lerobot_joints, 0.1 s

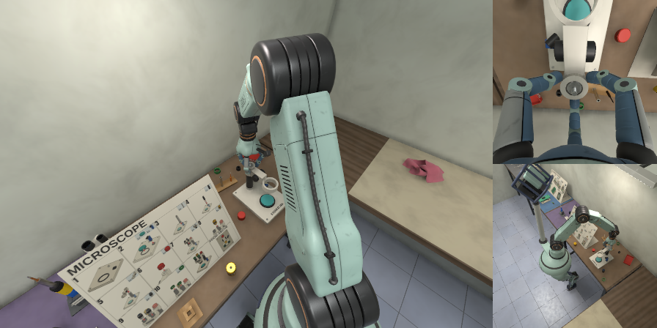R joints 29 27 102 1 49 -94, 409 -242 966, -7 -1 -100, 44 90 -4, 41, tips 0 -30 145, 25 14 145, -24 13 145. Torso joints 290. Base. Camera 29 153 1543, 50 -49 -72, -70 -71 0
{"j1.pos": 28.9, "j2.pos": 26.7, "j3.pos": 101.5, "j4.pos": 1.5, "j5.pos": 49.1, "j6.pos": -93.6, "grip.pos": 29, "thumb_x.pos": 0.0, "thumb_y.pos": -30.3, "thumb_z.pos": 145.5, "index_x.pos": 25.1, "index_y.pos": 13.7, "index_z.pos": 145.3, "middle_x.pos": -23.6, "middle_y.pos": 13.1, "middle_z.pos": 144.8, "t1.pos": 290.0, "forward.pos": 0.0, "left.pos": 0.0, "turn_left.pos": 0.0}

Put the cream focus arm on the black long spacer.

{"j1.pos": 29.0, "j2.pos": 25.3, "j3.pos": 101.3, "j4.pos": 1.4, "j5.pos": 50.8, "j6.pos": -93.8, "grip.pos": 39, "thumb_x.pos": 0.0, "thumb_y.pos": -35.2, "thumb_z.pos": 146.0, "index_x.pos": 30.0, "index_y.pos": 16.5, "index_z.pos": 145.8, "middle_x.pos": -30.2, "middle_y.pos": 17.2, "middle_z.pos": 146.3, "t1.pos": 290.0, "forward.pos": 0.0, "left.pos": -0.3, "turn_left.pos": 0.0}
